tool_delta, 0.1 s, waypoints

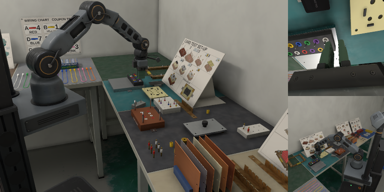R -20 474 1379, -1 100 0, 30 1 -95, 14. Base. Camera 557, 0 40 92, 100 1 0

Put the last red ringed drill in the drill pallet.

R511554500500500500500 B500500500
